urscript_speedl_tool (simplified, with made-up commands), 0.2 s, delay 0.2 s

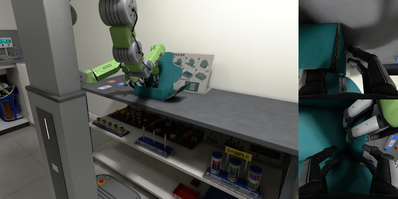R -7 343 1318, -25 93 28, -80 -36 48, 63, tips 18 -36 146, 18 44 146, -18 40 147, -18 -36 146. L -76 383 1317, 36 81 47, -79 0 61, 26, tips 18 5 144, 18 -37 146, -18 -34 146, -18 5 144. Base. Camera 421, 0 34 94, 100 0 0

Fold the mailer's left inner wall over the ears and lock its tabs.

right: speedl(in_tool([-0.021, 0.048, -0.101, 0.00, 0.00, 0.00]), a=5)
right: rq_move(183)
right: set_thumb([0.000, 0.000, 0.000])
right: set_index([0.000, -0.012, -0.001])
right: set_middle([0.000, -0.006, 0.001])
right: set_ring([0.000, 0.000, 0.000])
left: speedl(in_tool([-0.041, 0.000, -0.092, 0.00, 0.00, 0.00]), a=5)
left: rq_move(107)
left: set_thumb([0.000, 0.015, 0.001])
left: set_index([0.000, 0.007, 0.004])
left: set_middle([0.000, 0.011, 0.004])
left: set_ring([0.000, 0.000, 0.000])
set_base([0.000, 0.000, 0.00])
